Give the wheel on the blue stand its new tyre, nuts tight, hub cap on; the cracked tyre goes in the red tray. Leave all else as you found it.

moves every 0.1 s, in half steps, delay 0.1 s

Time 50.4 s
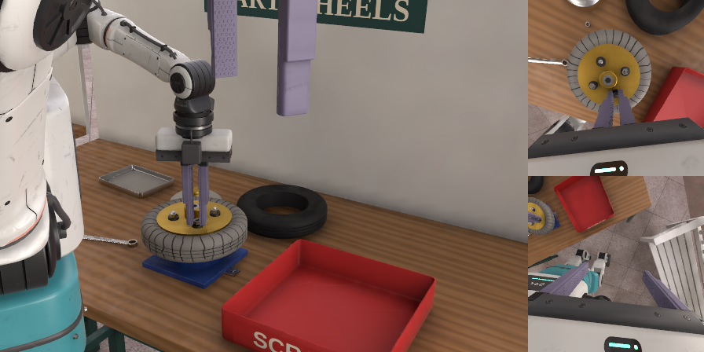C524 R501533379500600500544500410128e472501320 L474627496499600500598501519012e416541541

L502500504502434498506
L500500504502478500500
hold
L500496500500508500500
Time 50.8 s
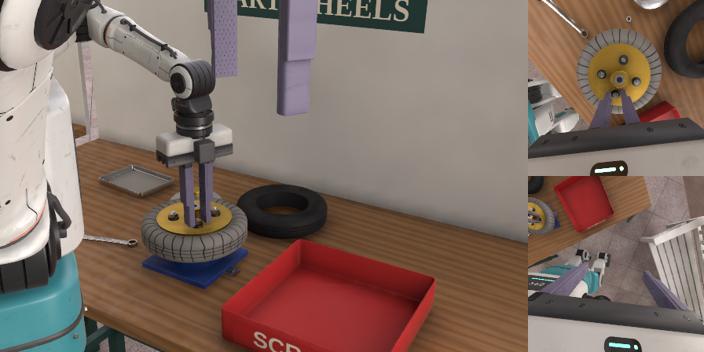C524 R501533379500600500544500410128e472501320 L474627497500600500583500556019e416539540

L502480500500544500500
L502468500500582500500
L500476500500604500500e496498500
L500492500500612500500e496502502
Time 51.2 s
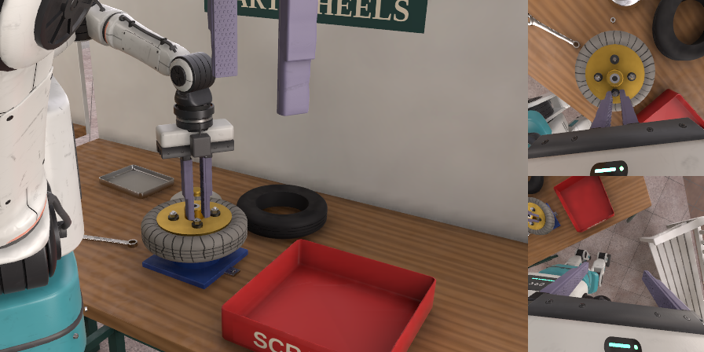C524 R501533379500600500544500410128e472501320 L474622497500600500599500517018e414539541

L500500500500616500500e500508502
L500502500500616500500
L502500500500616500500
L502500500500616500500e502508502
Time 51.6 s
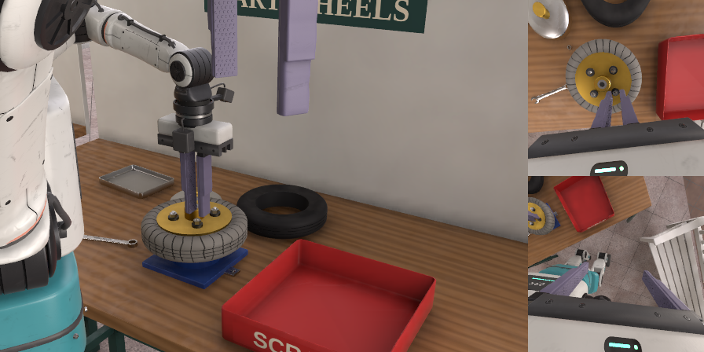C524 R501533379500600500544500410128e472501320 L474622497500600500575500434018e414542541

L502500500500616500500
L500500500502616500500
L500500500502616500500e504506500
L502500500500618500500
